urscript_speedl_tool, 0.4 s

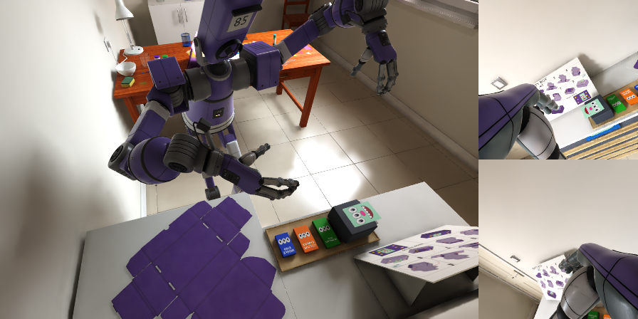R 90 410 347, 85 23 48, 46 15 -88, 96, tips 15 -12 123, 21 106 124, 4 106 125, -13 107 122. L 405 380 671, 0 100 0, -42 0 91, 96, tips 15 12 123, 21 -106 124, 4 -106 125, -13 -107 122. Base. Camera 1644, -1 75 67, 100 1 0

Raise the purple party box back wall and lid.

speedl(in_tool([-0.105, 0.134, -0.262, -0.57, 1.10, 0.10]), a=5) # right
rq_move(0) # right
set_thumb([0.000, 0.000, 0.000]) # right
set_index([0.000, 0.000, 0.000]) # right
set_middle([0.000, 0.000, 0.000]) # right
set_ring([0.000, 0.000, 0.000]) # right
speedl(in_tool([0.000, 0.000, 0.000, 0.00, 0.00, 0.00]), a=5) # left
rq_move(0) # left
set_thumb([0.000, 0.000, 0.000]) # left
set_index([0.000, 0.000, 0.000]) # left
set_middle([0.000, 0.000, 0.000]) # left
set_ring([0.000, 0.000, 0.000]) # left
set_base([0.000, 0.000, 0.000])
